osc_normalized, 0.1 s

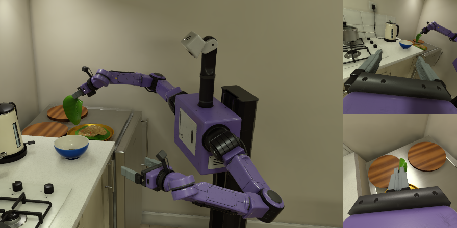R 536 -542 196, 60 -54 -59, -67 -74 1, 3. L 448 344 246, 45 -89 -7, -89 -45 -5, 94. Base. Camera 759 1508 928, -32 -87 -38, -94 33 3

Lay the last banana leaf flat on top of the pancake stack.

[-0.005, 0.153, 0.001, 0.002, 0.005, 0.016, 0.88, 0.000, 0.000, 0.000, 0.000, 0.000, 0.000, -1.00, 0.000, 0.000, 0.000]
